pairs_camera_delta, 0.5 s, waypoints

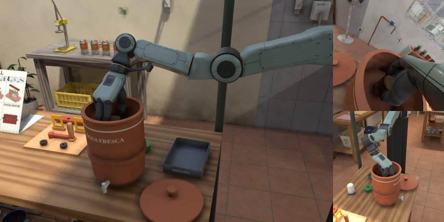R -179 36 942, 0 89 45, -49 40 -78, 46, tips 20 23 149, 31 88 150, 9 88 150, -13 52 67. Camera 681, -1 -89 -45

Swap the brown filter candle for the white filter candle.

position x=+0 y=+0 z=+1 rotation rx=+0.2 ry=+13.7 rz=+6.2 grip=+8 thumb thumb_x=+0 thumb_y=-5 thumb_z=+0 index index_x=+0 index_y=+5 index_z=+0 middle middle_x=+0 middle_y=+5 middle_z=+0 ring ring_x=+0 ring_y=+0 ring_z=+0
